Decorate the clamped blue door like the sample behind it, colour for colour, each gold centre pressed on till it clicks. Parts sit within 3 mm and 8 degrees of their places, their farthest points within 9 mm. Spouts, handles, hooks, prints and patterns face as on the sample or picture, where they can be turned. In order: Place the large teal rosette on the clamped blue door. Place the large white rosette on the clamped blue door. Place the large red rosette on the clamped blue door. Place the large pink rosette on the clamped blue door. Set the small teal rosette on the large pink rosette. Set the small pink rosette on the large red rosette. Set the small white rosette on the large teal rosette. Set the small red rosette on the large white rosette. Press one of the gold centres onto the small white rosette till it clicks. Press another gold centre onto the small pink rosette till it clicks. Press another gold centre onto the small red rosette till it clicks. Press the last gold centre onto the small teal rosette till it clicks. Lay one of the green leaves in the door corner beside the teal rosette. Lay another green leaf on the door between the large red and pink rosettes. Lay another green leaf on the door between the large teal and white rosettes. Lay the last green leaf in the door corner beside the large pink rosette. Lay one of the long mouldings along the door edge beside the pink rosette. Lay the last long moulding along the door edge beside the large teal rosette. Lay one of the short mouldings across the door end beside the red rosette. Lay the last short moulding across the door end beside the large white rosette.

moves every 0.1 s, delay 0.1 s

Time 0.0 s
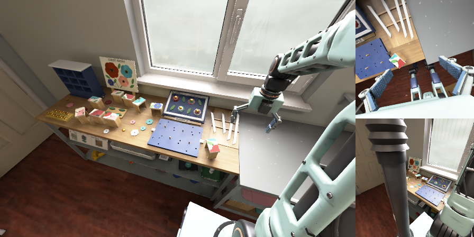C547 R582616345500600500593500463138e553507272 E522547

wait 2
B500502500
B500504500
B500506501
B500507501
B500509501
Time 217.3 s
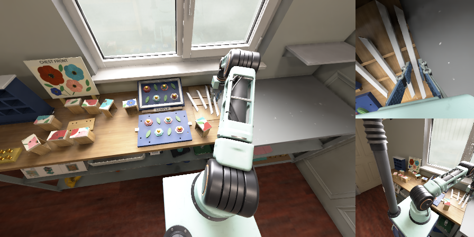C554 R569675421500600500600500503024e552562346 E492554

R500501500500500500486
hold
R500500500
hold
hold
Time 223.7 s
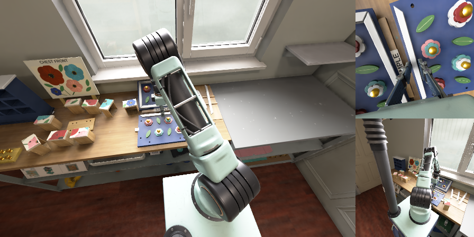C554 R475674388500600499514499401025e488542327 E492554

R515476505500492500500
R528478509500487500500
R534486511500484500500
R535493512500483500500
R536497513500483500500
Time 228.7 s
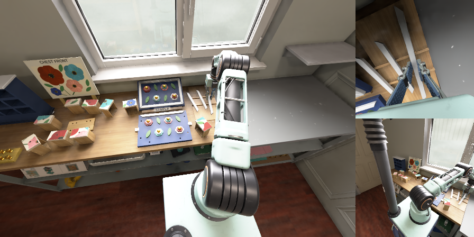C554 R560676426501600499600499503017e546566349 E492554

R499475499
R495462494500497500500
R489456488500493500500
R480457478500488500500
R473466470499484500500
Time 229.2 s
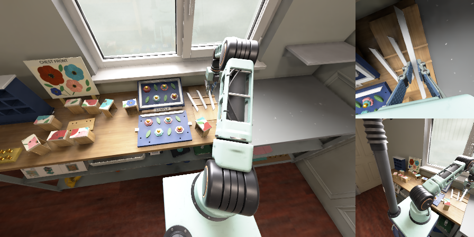C554 R555656420501600501599499513017e544547342 E492554

R470476467499482500500
R470484467499481500500
R469490466499481500500
R469493466499481500500
R469495467499481500500
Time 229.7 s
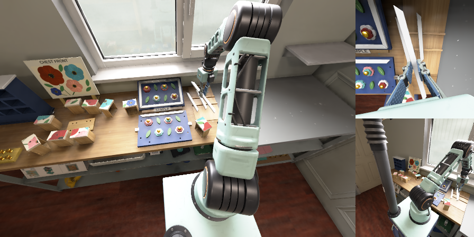C554 R538648401501600501588499547017e539527329 E492554

R469495467499481501500
R469496466499481501500
R469496466499481500500
R470495467499482500500
R470495467499482500500
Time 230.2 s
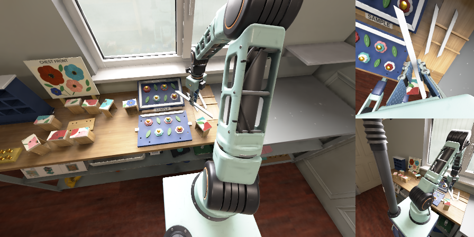C554 R521645383501600501565499576017e534517318 E492554

R470496466499481500500
R469496466499481500500
R469497466499481500500
R469499466500481501500
R469501466500481501500
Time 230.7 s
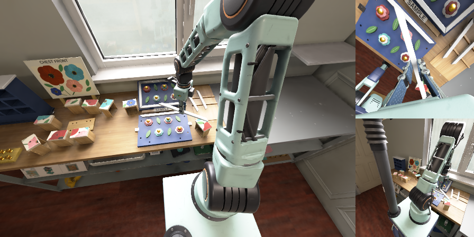C554 R504644364501600501534499594017e529510308 E492554

R469503467499481500500
R469508466499481500500
R470513467499482500500
R471523468499483500500
R473533471500483501500
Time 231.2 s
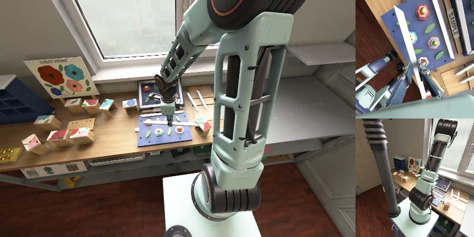C554 R488650346501600500499500600017e522510306 E492554

R480542479500488501500
R488545487500493500500
R494537494
R498525498500499501500
R500513500
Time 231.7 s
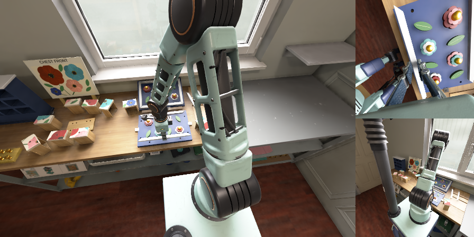C554 R482670339500600500486500599017e510520318 E492554

R501505500
R500501500
hold
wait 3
R500501500500500499500
R499503500500500497500
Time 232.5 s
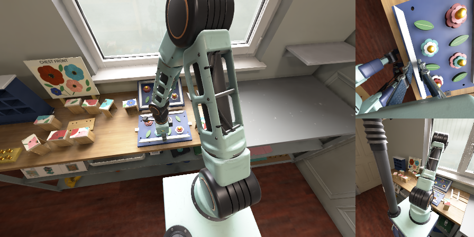C554 R482672339500600500486500599017e509521318 E492554

R499505500
R500506500501500499500
R501506500
R500505500
R500506500
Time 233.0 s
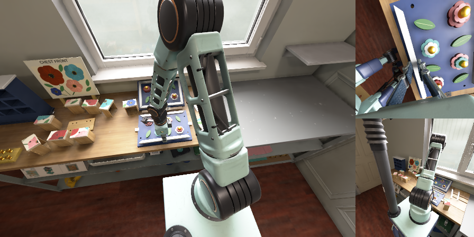C554 R481674339502600501486499599017e505523319 E492554

R500507500
R500507500
R500500500
hold
hold
